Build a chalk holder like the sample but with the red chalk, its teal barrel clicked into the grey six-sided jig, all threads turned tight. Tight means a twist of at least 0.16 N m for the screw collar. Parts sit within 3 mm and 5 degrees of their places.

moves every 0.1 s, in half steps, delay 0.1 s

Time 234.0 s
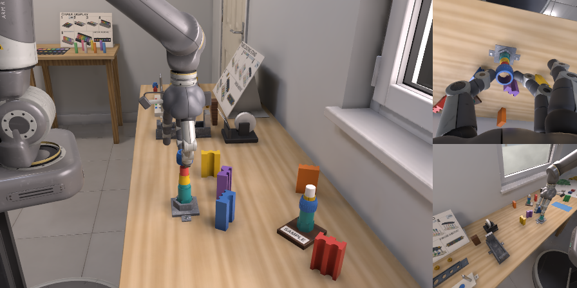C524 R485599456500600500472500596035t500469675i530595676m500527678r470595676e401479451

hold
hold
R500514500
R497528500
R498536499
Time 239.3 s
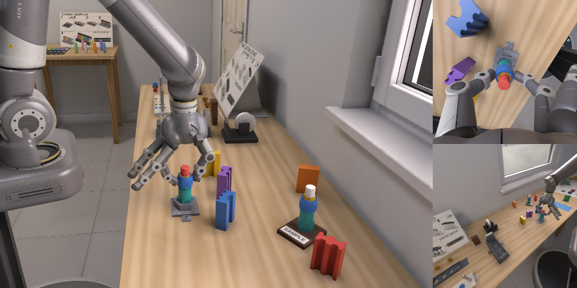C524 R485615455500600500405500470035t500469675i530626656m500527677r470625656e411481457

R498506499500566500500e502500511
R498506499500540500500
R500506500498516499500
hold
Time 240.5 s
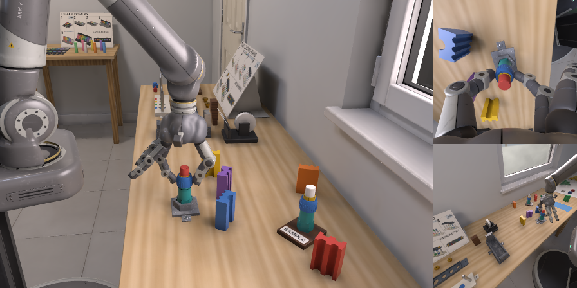C524 R485615455500600500400500509039t500467675i530621660m500529678r470624657e411481458

R502496501500458503500r500501500
R502498501499436504500t500498500m500504500
R502500501499416504500
R500500503496404505500
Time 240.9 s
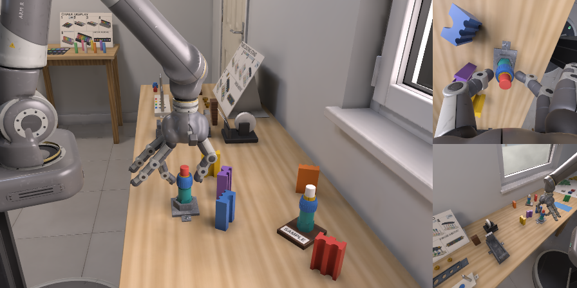C524 R485615455497600499405497469045t500464675i530621660m500533677r470625656e412481459

R500500503496398505500i500505496
R503500502498394503500i500503497
R502500501499394502500t500499500i500503497
R498500499500396500500
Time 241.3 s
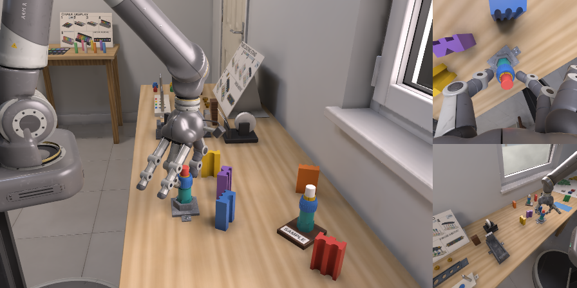C524 R486615456497600494456494410046t500464675i530624658m500534678r470625657e413481459

R498498499500398500500
R500500500500400500500
R500500500500404500500
R500500500500408500500
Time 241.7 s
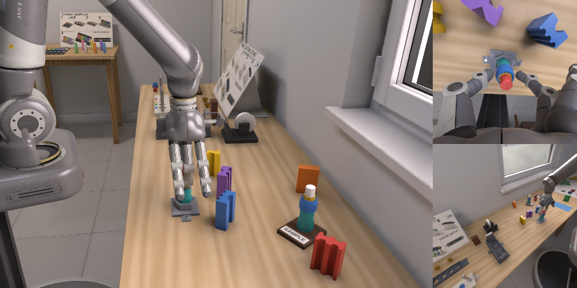C524 R485615456502600494533494406047t500463675i530625657m500534678r470625657e411481457

R498500499502410501500
R500500500502412501500
R500500500500414500500
R500500500500414500500
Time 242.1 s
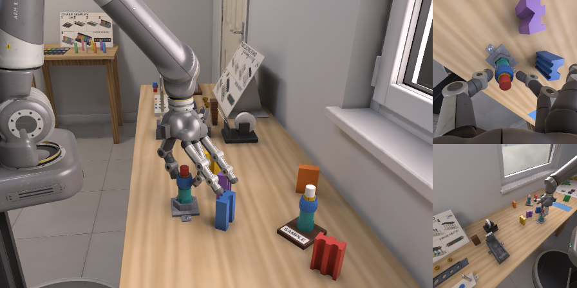C524 R486615456505600497586494449047t500463675i530625657m500534678r470625657e409480455

R500500500500416500500
R500500500500418500500
R500500500500418500500
R501500498500418500500
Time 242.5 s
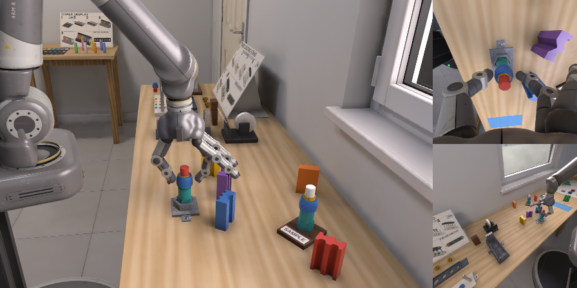C524 R485615456506600500599494513047t500463675i530625657m500534678r470625657e408480454

R501500498502418501500
R500500500502418501500
R500500500500418500500
R500500500500416500500
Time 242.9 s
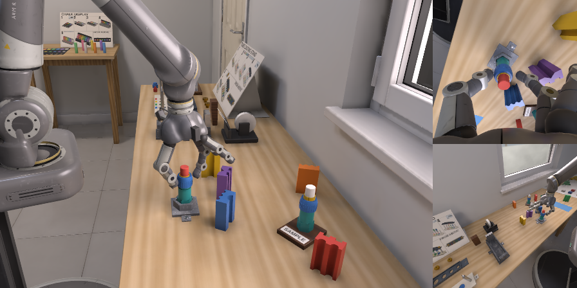C524 R486615456504600504572494569047t500463675i530625657m500534678r470625657e409480454

R500500500500414500500
R501500498500414500500
R500500500500416500500
R500500500500428500500
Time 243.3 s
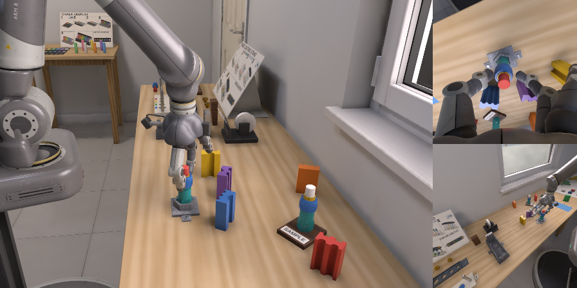C524 R485615456501600506513494599047t500463675i530625657m500534678r470625657e411480454

R500500500500446500500
R500500500500472500500
R500500500500492500500
hold
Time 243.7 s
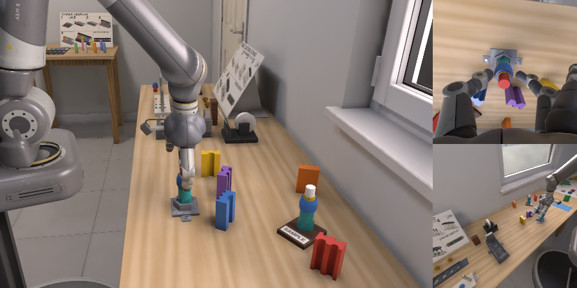C524 R485615456499600506480494598047t500463675i530625657m500534678r470625657e412481454

hold
Rt500504500m500496500
hold
Rm500496500
Rt500499500m500496500
Rm500496500
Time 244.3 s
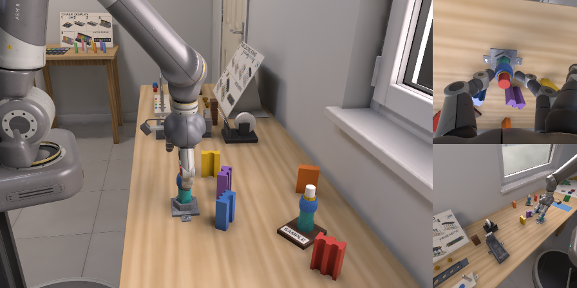C524 R485615456499600506480494598041t500466675i530625657m500530678r470625657e412481454

R500500500m500496500
Rm500496500
Rm500500501
Rt500507499i500497503m500489497r500496503
Rt500515496i500493506m500479492r500493506
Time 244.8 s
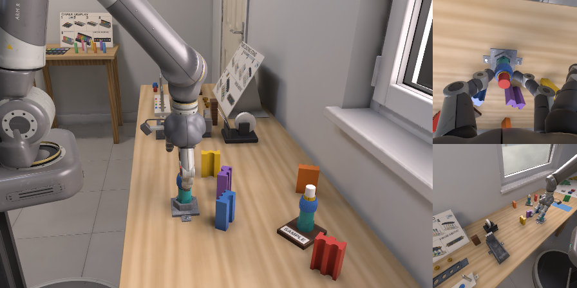C524 R485615456499600506480494598039t500465675i530625657m500527678r470625657e412481454

Rt500519494i500493506m500472488r500493506
Rt500517495i500492506r500492506
Rt500518495i500492506m500472489r500492506
Ri500492506r500492506
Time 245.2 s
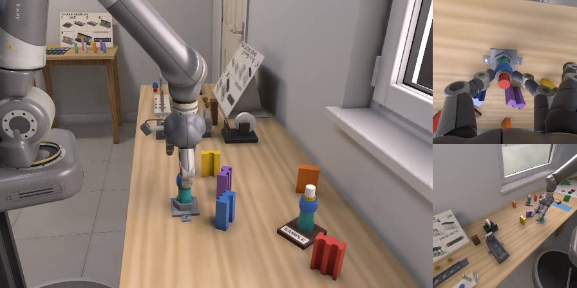C524 R485615456499600506480494598034t500468675i530616664m500525677r470616664e412481454

Ri500492505r500492505
Ri500492505r500492505
Ri500492505r500492505
Ri500510493r500509494
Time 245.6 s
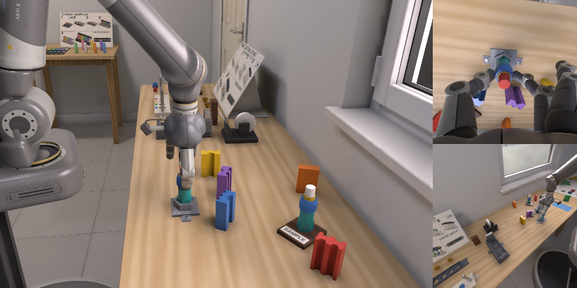C524 R485615456499600506480494598033t500468675i530607670m500525677r470606670e412481454

Ri500511493
Ri500511493
Ri500510492r500510492
Ri500506495r500510492
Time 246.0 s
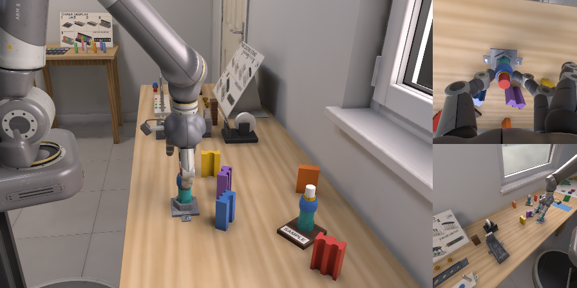C524 R485615456499600506480494598033t500468675i530617663m500525677r470615664e412481454

hold
Ri500504496r500505496
hold
hold
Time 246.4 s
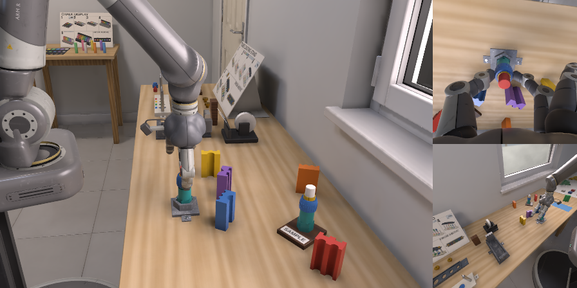C524 R485615456499600506480494598033t500468675i530620661m500525677r470625656e412481454

hold
R500502500500524500500
R500504500500550500500
R500506500500568500500
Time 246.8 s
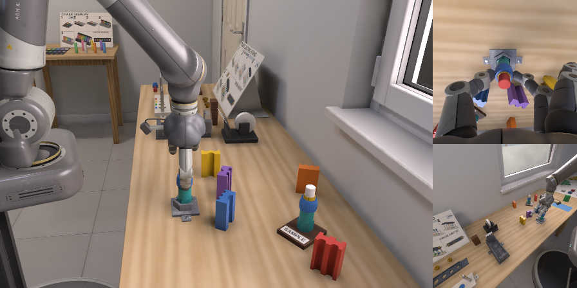C524 R486615456500600506493494600033t500468675i530619662m500525677r470626656e412481454

R500506500500584500500
R499506502500588500500
R499508502500588500500
R499508502502588501500
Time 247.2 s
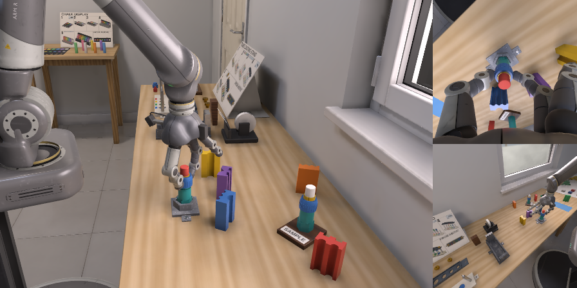C524 R486615456504600505553494585033t500468675i530619662m500525677r470626656e410480454

R499506502502586501500
R499506502500584500500
R499506502500584500500
R499506502501584498500
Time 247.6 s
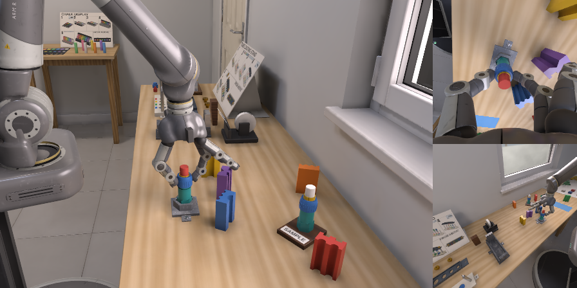C524 R485615456505600502594494534033t500468675i530619662m500525677r470626656e409480454

R500506503501584498500
R500506503500584500500
R500506503500586500500
R502506504498588499500
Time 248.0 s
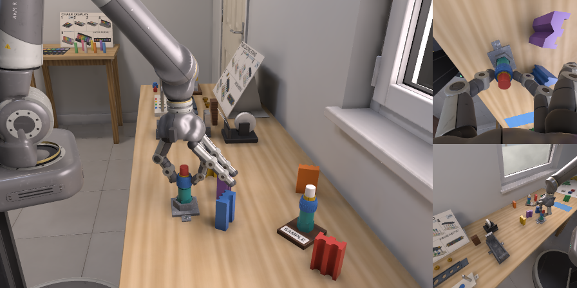C524 R485616455505600498595495470033t500468675i530619662m500525677r470626656e409480455

R503506502498590499500
R503506502500590500500
R502506501500592500500
R502506501498594499500
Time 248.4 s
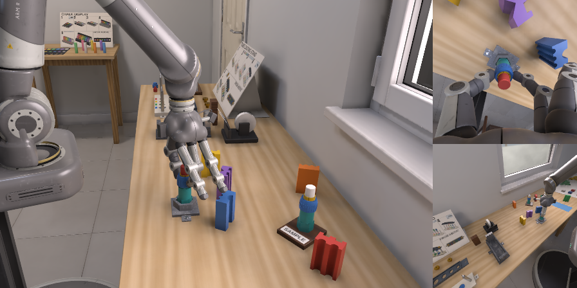C524 R485616456502600495554495416033t500468675i530619662m500525677r470626656e410480456

R504506501498596499500
R504506501498600499500e515504521
R503508500498606499500
R503508500500608500500
